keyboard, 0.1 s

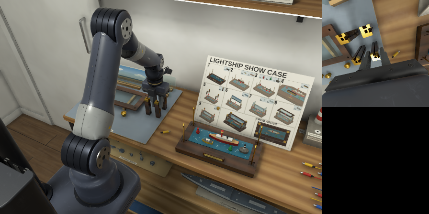R -66 790 926, 0 100 0, 89 0 -45, 28. Base. Camera 877, -4 66 75, 100 6 0

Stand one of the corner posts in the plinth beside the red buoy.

> x28
